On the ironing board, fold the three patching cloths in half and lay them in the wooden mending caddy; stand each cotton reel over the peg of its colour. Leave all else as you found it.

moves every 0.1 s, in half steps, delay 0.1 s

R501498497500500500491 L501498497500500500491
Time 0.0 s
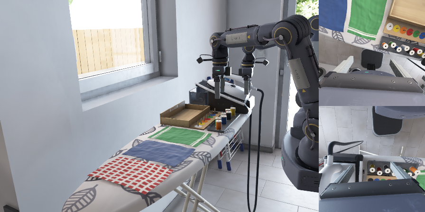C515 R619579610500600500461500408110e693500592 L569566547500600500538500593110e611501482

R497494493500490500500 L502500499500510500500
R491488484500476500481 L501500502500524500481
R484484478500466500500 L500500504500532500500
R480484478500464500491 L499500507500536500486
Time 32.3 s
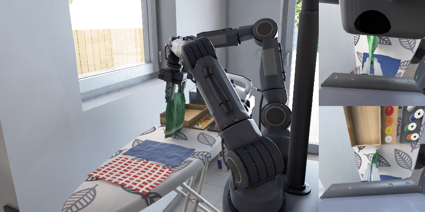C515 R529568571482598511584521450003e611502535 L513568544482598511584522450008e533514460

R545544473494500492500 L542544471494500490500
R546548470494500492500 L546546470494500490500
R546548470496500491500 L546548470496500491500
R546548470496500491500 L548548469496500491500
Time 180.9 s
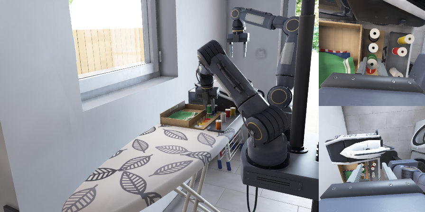C515 R616536645500600500586500450060e668500591 L571603615513597522586500449027e556520528

L498510496
L500510496
L501512497
L501510497
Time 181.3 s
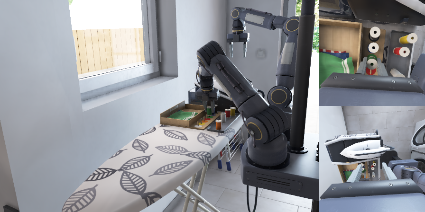C515 R616536645500600500586500450060e668500591 L571605615513597522586500449027e556520529

L501510497
L501510497
hold
L499502498
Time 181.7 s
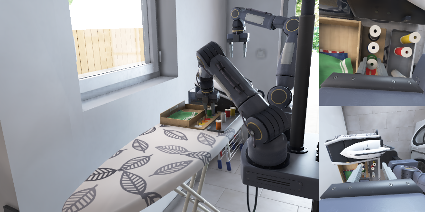C515 R616536645500600500586500450060e668500591 L571608615513597522586500449027e555521530

L501498497
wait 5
L499498498500500500514
hold
hold
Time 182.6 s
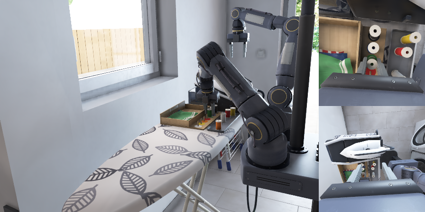C515 R616536645500600500586500450060e668500591 L571608615513597522586500449027e555521530

L501496497
L501486497
L501474497
L501460497
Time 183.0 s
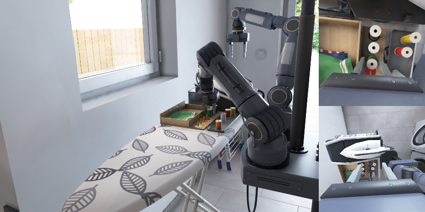C515 R616536645500600500586500450060e668500591 L571607615513597522586500449041e555521530

L501454497
L501466497
hold
hold
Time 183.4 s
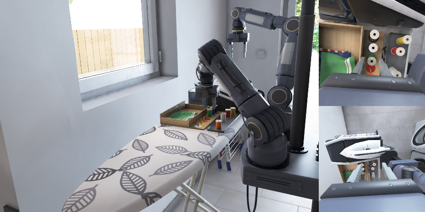C515 R616536645500600500586500450060e668500591 L571599615513597522586500449041e557519528

hold
L513482495
L529468492
L551464492
L565470490
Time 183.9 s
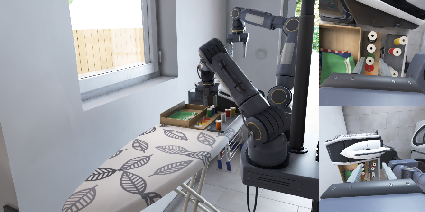C515 R616536645500600500586500450060e668500591 L573596615513597522586500449041e558517527

L575482488
L575496488498498501500
L569518488
L556538489
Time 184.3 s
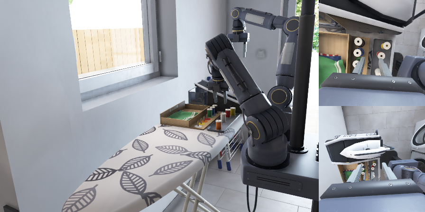C515 R616536645500600500586500449060e668500591 L587593613513597522586500449041e564514526

L533550491
L513550495
L503546497
L501540497
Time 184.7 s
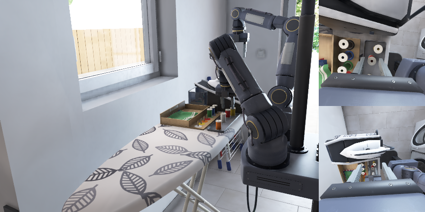C515 R616536645500600500586500450060e668500591 L595602612513597521586500450041e567515530

L501528497
L501518497
L499508498
hold
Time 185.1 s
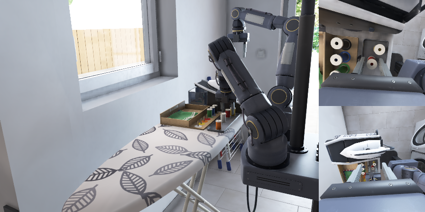C515 R616536645500600500586500450060e668500591 L595608612513597521586500450041e567516532

hold
L501498497502500499497
hold
hold
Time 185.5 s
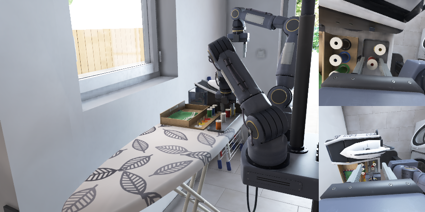C515 R616536645500600500586500450060e668500591 L595609612513597522586500450041e567517532

hold
L501498497500500500497
hold
L501498497500500500497
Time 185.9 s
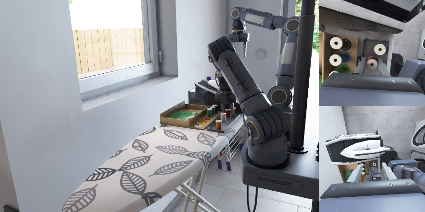C515 R616536645500600500586500450060e668500591 L595609612513597522587500450035e567517532

hold
L501498497500500500497
hold
L501498497500500500497
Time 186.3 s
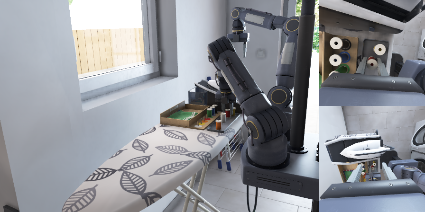C515 R616536645500600500586500450060e668500591 L595609612513597522587500450029e567517532

hold
L501500497500500500497
hold
hold
L500500496500500500497
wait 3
L499488498
L499474498
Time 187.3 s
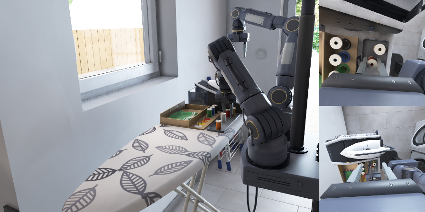C515 R616536645500600500586500450060e668500591 L595609612513597522587499450027e567517532

L499458498
L497448497
L487440495501502502500
L475438493
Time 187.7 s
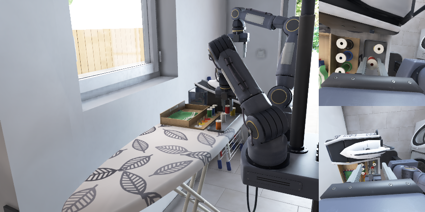C515 R616536645500600500586500450060e668500591 L595602612513597522586499450027e567515530

L457448490
L441458488
L431474486
L426488483
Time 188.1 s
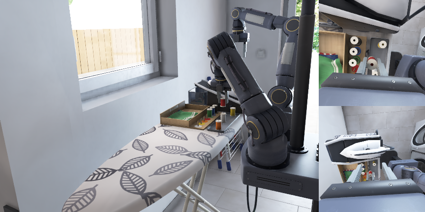C515 R616536645500600500586500450060e668500591 L586591611513597522586500449027e564512524

L430504484
L433516485
L445526488
L457532490
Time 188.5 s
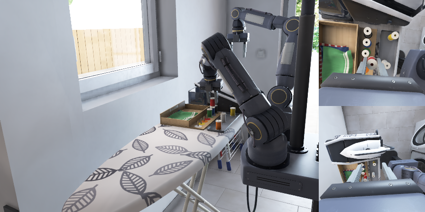C515 R616536645500600500586500450060e668500591 L572591608513597522586500449027e558513520

L477532492
L489528494
L497516497
hold
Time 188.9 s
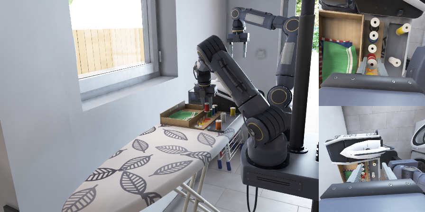C515 R616536645500600500586500449060e668500591 L566598607513597522586500449027e555515520

hold
L500498496502500499500
hold
hold
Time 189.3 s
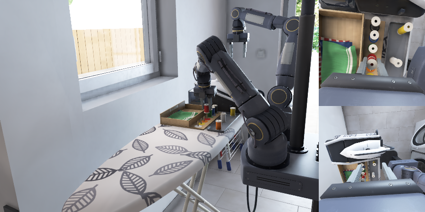C515 R616536645500600500586500450060e668500591 L565599607513597522586500449027e554515520

hold
L503504497
L503508497
L501512497
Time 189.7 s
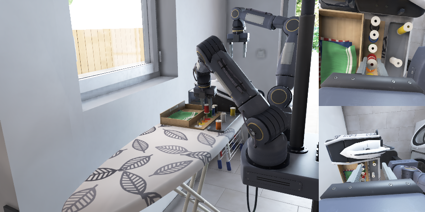C515 R616536645500600500586500450060e668500591 L566599607513597522586500449027e554515520

L501510497
L501510497
L501510497
L499512498
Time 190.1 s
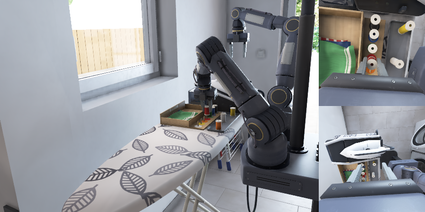C515 R616536645500600500586500450060e668500591 L566602607513597522586500449027e554516520

L499510498
L501510497
L501510497
L500512496
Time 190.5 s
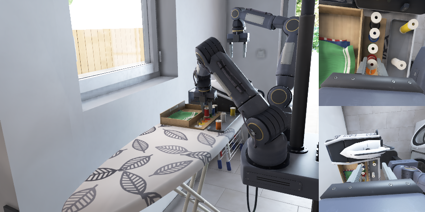C515 R616536645500600500586500450060e668500591 L566604607513597522586500449027e553517521

L500510496
L501510497
L502510499
L501510497
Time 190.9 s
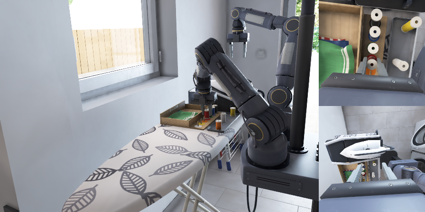C515 R616536645500600500586500450060e668500591 L566607607513597522586500449027e553517522

L501506497
L501502497
hold
L501498497
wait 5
L501498497500500500514
hold
hold
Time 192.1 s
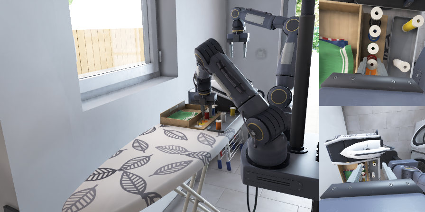C515 R616536645500600500586500450060e668500591 L566608607513597522586500449027e553518522

L501496497
L499486498
L499474498
L501460497
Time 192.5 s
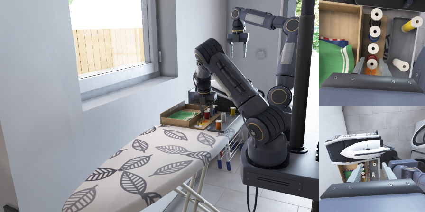C515 R616536645500600500586500450060e668500591 L566606607513597522586500449041e553518522

L503454497
L501468497
L499486498
hold
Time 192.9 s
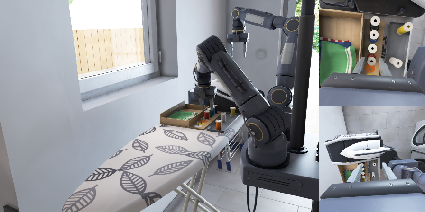C515 R616536645500600500586500450060e668500591 L566599607513597522586500449041e554515520

hold
L503486481
L505474465
L509470449
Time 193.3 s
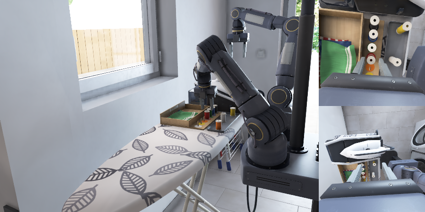C515 R616536646500600500586500450060e668500591 L566598605513597522586500449041e554515519

L511476439
L514480429
L513486423
L513490418
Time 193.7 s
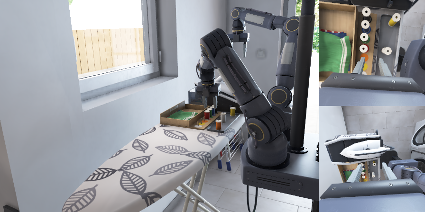C515 R616536645500600500586500450060e668500591 L568593593513597523586500449041e556509508

L515494416
L515500418
L515510422
L512524434
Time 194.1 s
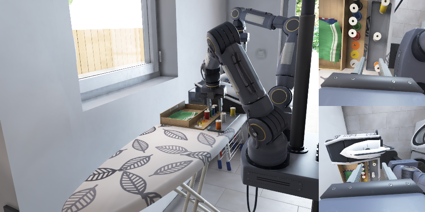C515 R616536645500600500586500450060e668500591 L571593576513597523586500449041e559504493

L510538446
L505546465
L502548484
L501544493
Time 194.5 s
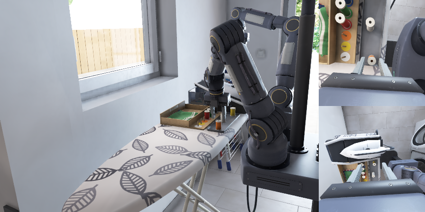C515 R616536645500600500586500449060e668500591 L572601567513597522586500449041e561502487

L503538497
L501528497
L501520497
L500508500
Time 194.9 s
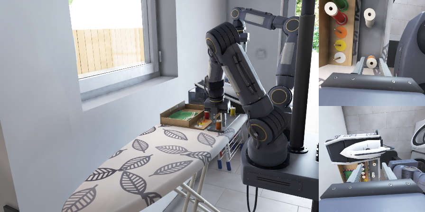C515 R616536645500600500586500450060e668500591 L572608567513597522586500449041e558504491

hold
hold
L501498497500500500497
hold
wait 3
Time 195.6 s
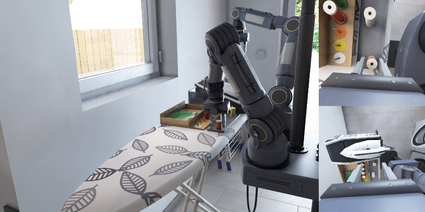C515 R616536645500600500586500450060e668500591 L572609567513597522586500449041e558504492

L501498497500500500497
hold
L501500497501500502497
hold
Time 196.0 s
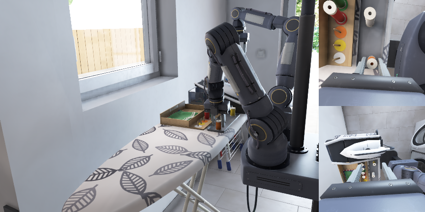C515 R616536645500600500586500450060e668500591 L572609567513597522586500449035e558504492

L503498497500500500497
L502498499
L502498499500500500497
L501500497
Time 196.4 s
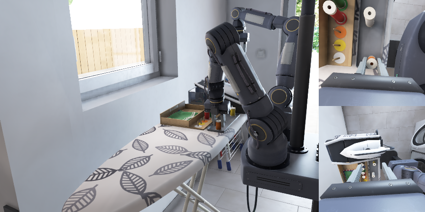C515 R616536645500600500586500450060e668500591 L572609567513597522586500449029e558504492

L501500497500500500497
hold
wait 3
L501490497500500500497
L501478497
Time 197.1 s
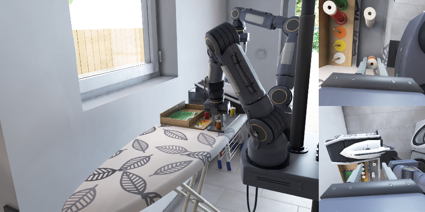C515 R616536645500600500586500450060e668500591 L572609567513597522586500449027e558504492

L500462500
L501454502
L497448508
L494444516
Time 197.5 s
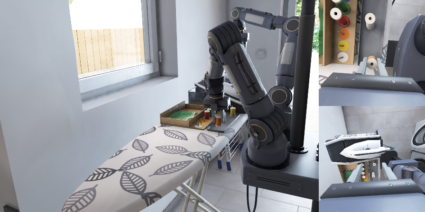C515 R616536645500600500586500450060e668500591 L572603567513597522586500449027e560503489

L487446531
L484454544
L478468557
L476480562503498501500
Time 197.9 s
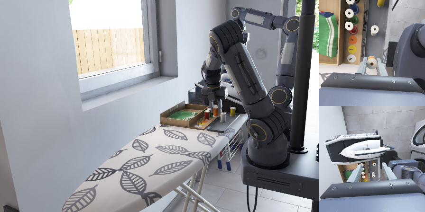C515 R616536645500600500586500449060e668500591 L570592573513597522586500449027e560503489

L474494563
L474502563
L477512559500500500500
L479518554
